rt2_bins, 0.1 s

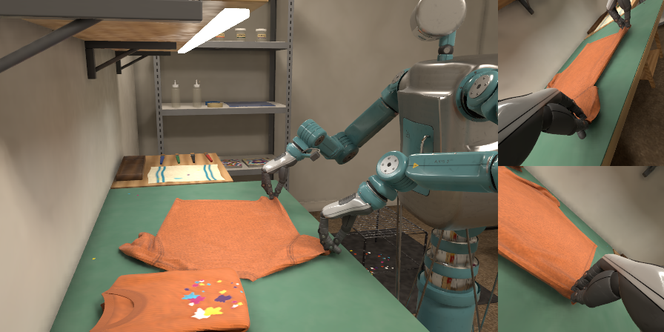R 537 -82 29, 6 0 -100, 100 -1 6, 0, tips 15 40 125, 22 51 126, 4 45 123. L 423 278 22, 6 -2 -100, -96 28 -7, 0, tips 16 -51 123, 20 -65 125, 5 -39 121. Base. Camera 628 1109 414, -1 -97 -24, -100 1 0

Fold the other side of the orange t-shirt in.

0 128 128 128 128 128 128 255 128 128 128 128 128 128 128 128 128 127 128 128 128 128 128 255 127 144 133 128 119 130 128 116 130 128 128 128
